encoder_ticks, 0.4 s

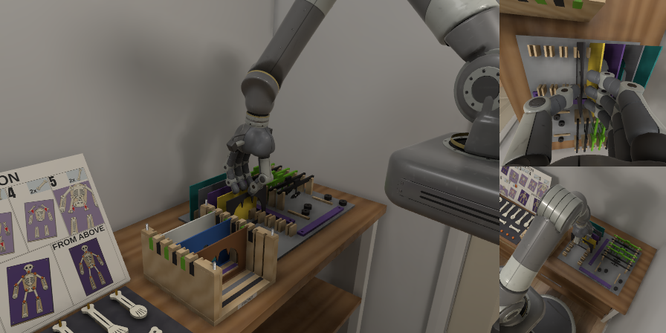R joints 7 42 20 112 -40 28 20, 585 83 138, 12 2 -99, 98 15 12, 8, tips 0 -17 175, 30 15 178, 0 14 178, -30 15 178. Torso joints 884. Base. Camera -159 740 559, 70 -62 -35, -65 -76 4
2132,2522,2271,3324,1596,2366,2278,8,0,-17,175,30,15,178,0,14,178,-30,15,178,884,0,0,2048

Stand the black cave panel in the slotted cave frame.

2117,2544,2253,3319,1590,2341,2296,8,0,-16,175,30,14,178,0,14,178,-30,15,178,884,0,0,2048
